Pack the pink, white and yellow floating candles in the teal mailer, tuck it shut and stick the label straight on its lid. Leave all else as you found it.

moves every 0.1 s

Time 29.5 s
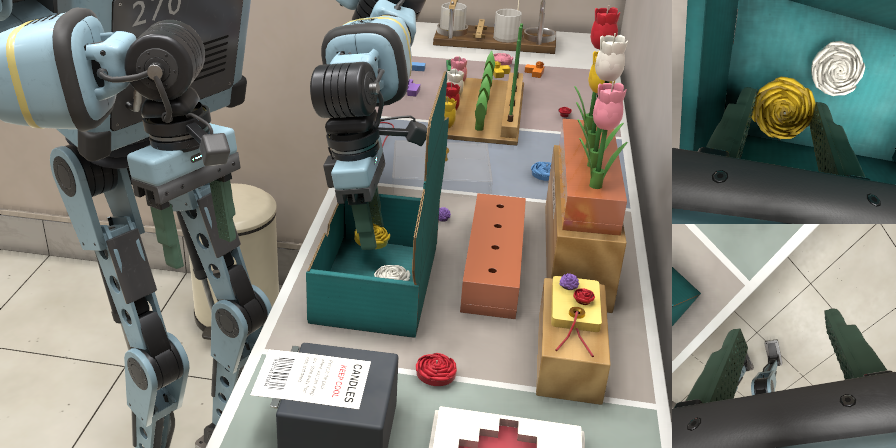C530 R464634462510599491433500426066e383588478 L516665517519598496481500402046e522605594

L499527499
L499518500500500500510
L500509500
hold
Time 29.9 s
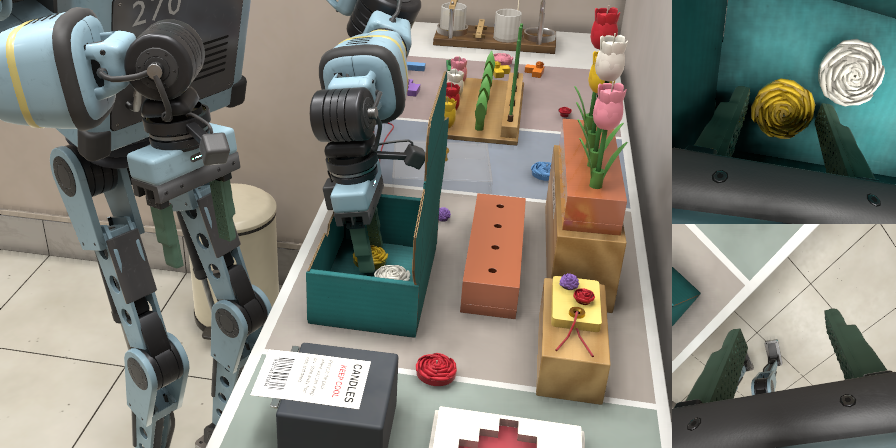C530 R464633462510599491433500426066e383588478 L516672517519598496481500402056e520608594

hold
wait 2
L500491500
L500480500
L500464500
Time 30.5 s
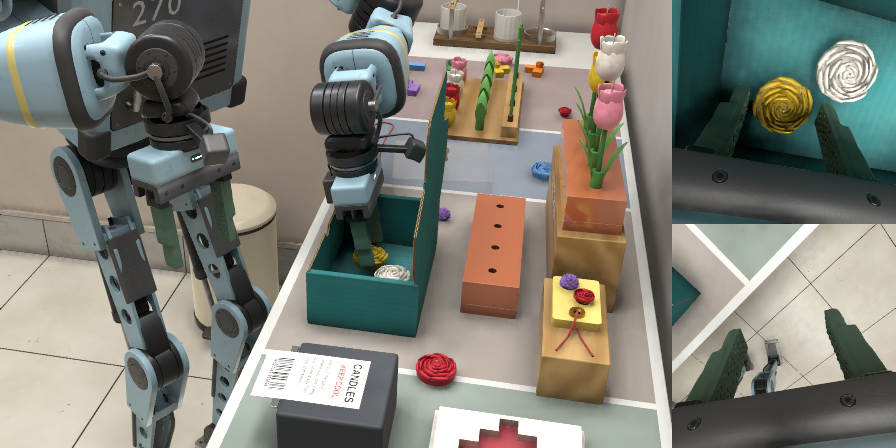C530 R464633462510599491433500426066e383588478 L516668517519598496481500402056e521606594

L501452502
L503447509500499500500e517475505
L507451519500498500500e522477512
L514468536500496500500e530490527
